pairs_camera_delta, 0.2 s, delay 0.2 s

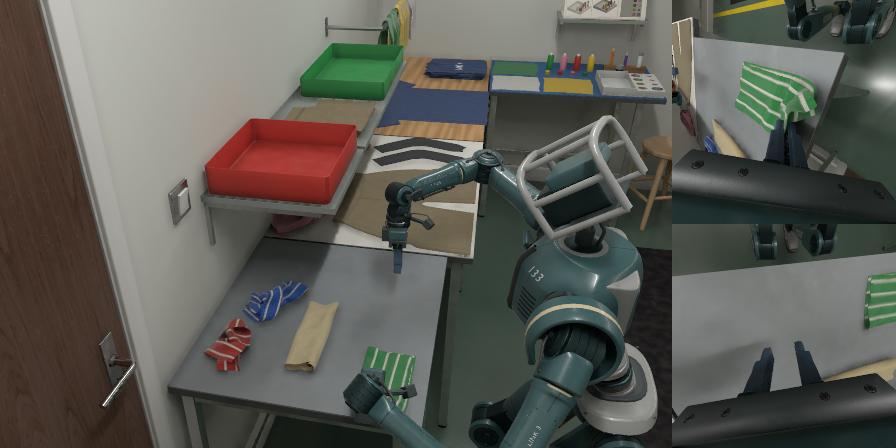R 174 119 1734, 1 96 28, -15 28 -95, 30. L 90 389 1385, 18 30 94, -15 95 -27, 3. Base. Camera 1095, -3 -86 -51

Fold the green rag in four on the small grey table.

R: position x=+0 y=+0 z=+0 | L: position x=+6 y=-34 z=+13 rotation rx=-13.1 ry=-1.0 rz=+3.3 grip=-3
